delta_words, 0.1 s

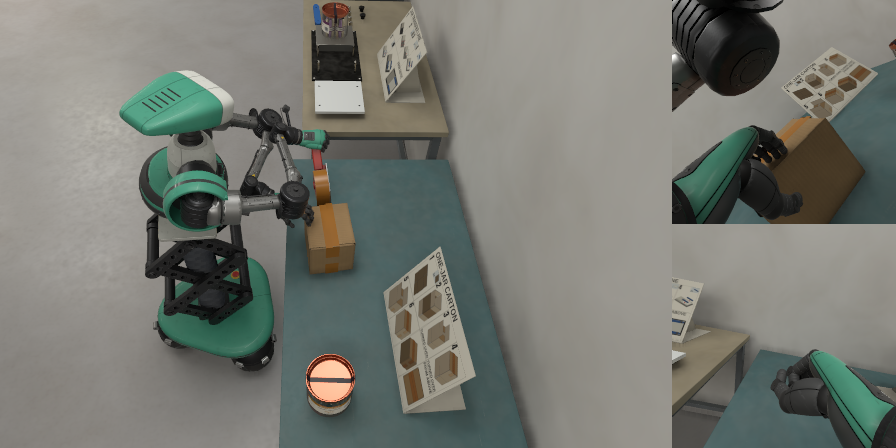R 3 1226 1431, 38 81 45, 92 -35 -15, 0, tips 35 65 102, 20 42 63, 5 41 64, -10 37 60, -21 33 59. L -77 1298 1077, 49 86 -14, -83 51 23, 58, tips 15 -11 124, 21 -83 125, 5 -83 125, -12 -84 121, -27 -86 109. Base. Camera 2209, 3 77 64, 100 -4 0

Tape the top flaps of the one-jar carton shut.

R right 1 up 21 near 2 tipaway 7 ccw 1 tipleft 2t500501499i501500500m500500500r499507491l498507487 L down 13 away 2 tipaway 1 tipleft 3 close 15t500500500m500522496r500500500
